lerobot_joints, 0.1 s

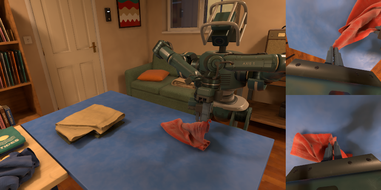R joints 120 2 -118 98 -63 63 67, 390 42 830, 4 -1 -100, -27 96 -2, 6. L joints 116 29 -103 85 102 -86 -36, 540 131 955, 21 1 -98, -98 1 -21, 4. Torso joints 244. Base. Camera 1146 369 1311, -68 -63 -37, -66 75 -6
{"right_j1.pos": 119.7, "right_j2.pos": 2.2, "right_j3.pos": -117.7, "right_j4.pos": 98.3, "right_j5.pos": -63.4, "right_j6.pos": 63.0, "right_j7.pos": 67.1, "right_grip.pos": 6, "left_j1.pos": 115.9, "left_j2.pos": 28.6, "left_j3.pos": -102.7, "left_j4.pos": 84.8, "left_j5.pos": 102.0, "left_j6.pos": -85.9, "left_j7.pos": -36.0, "left_grip.pos": 4, "t1.pos": 244.4, "forward.pos": 0.0, "left.pos": 0.0, "turn_left.pos": 0.0}

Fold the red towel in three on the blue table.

{"right_j1.pos": 121.4, "right_j2.pos": 5.1, "right_j3.pos": -116.4, "right_j4.pos": 100.6, "right_j5.pos": -64.0, "right_j6.pos": 64.8, "right_j7.pos": 61.2, "right_grip.pos": 7, "left_j1.pos": 116.6, "left_j2.pos": 30.6, "left_j3.pos": -102.3, "left_j4.pos": 86.9, "left_j5.pos": 102.1, "left_j6.pos": -86.5, "left_j7.pos": -35.8, "left_grip.pos": 5, "t1.pos": 244.6, "forward.pos": 0.0, "left.pos": 0.0, "turn_left.pos": 0.0}
